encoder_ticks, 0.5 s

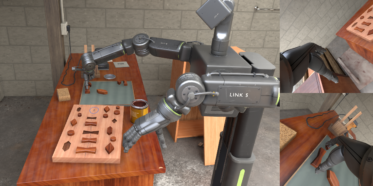R joints 93 31 -121 48 74 -75 103, 655 -410 55, 0 0 -100, 18 -98 0, 80, tips 12 -7 104, 20 86 105, 5 86 105, -8 34 55, -18 33 50. L joints 47 127 -40 123 112 -50 9, 353 446 272, 0 0 -100, -100 0 0, 81, tips 13 10 103, 18 -89 104, 3 -90 105, -11 -90 102, -24 -88 86. Torso joints 789. Base. Camera 393 1040 720, -3 -90 -44, -100 1 4
3109,2405,670,2595,2893,1190,3225,80,12,-7,104,20,86,105,5,86,105,-8,34,55,-18,33,50,2582,3495,1594,3452,3326,1475,2145,81,13,10,103,18,-89,104,3,-90,105,-11,-90,102,-24,-88,86,789,0,0,2048

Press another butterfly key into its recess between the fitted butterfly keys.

3082,2387,645,2568,2910,1224,3235,80,12,-6,105,20,86,105,5,86,105,-8,34,55,-18,33,50,2582,3495,1595,3452,3327,1474,2145,81,13,10,103,18,-89,104,3,-90,105,-11,-90,102,-24,-88,86,788,0,0,2048
